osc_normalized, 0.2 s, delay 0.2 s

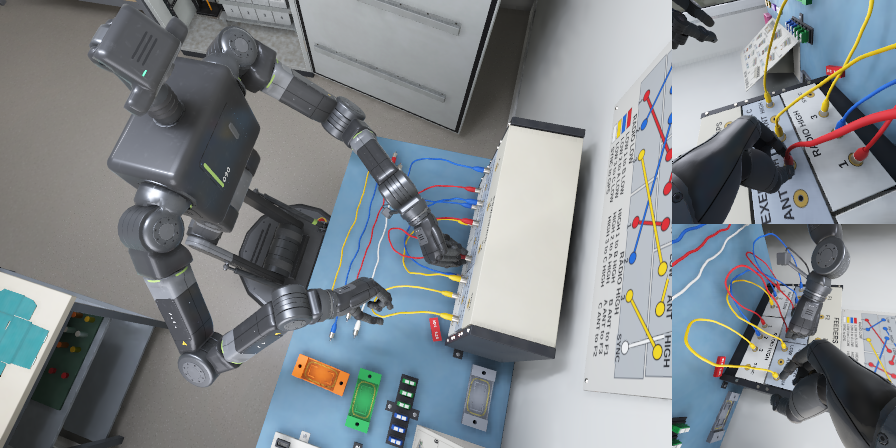R 491 -233 238, 73 -23 -64, 30 95 0, 12, tips 15 28 124, 15 66 125, 7 43 74, -10 40 66, -21 39 60. L 632 -49 186, 89 9 -44, -11 99 -2, 0, tips 14 -36 124, 17 -58 125, 7 -45 63, -10 -43 56, -21 -42 51. Base. Camera 529 -346 1150, -21 29 -93, 95 29 -12

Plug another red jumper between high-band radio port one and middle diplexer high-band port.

[0.004, 0.001, -0.001, 0.000, 0.000, 0.000, 0.75, 0.000, 0.000, 0.000, 0.000, 0.000, 0.000, 0.000, 0.000, 0.000, 0.000, 0.000, 0.000, 0.000, 0.000, 0.000, -0.016, -0.006, 0.004, 0.000, 0.000, 0.000, 0.93, 0.005, 0.008, 0.001, -0.004, -0.015, 0.003, 0.000, 0.000, 0.000, 0.000, 0.000, 0.000, 0.000, 0.000, 0.000, 0.000, 0.000, 0.000]
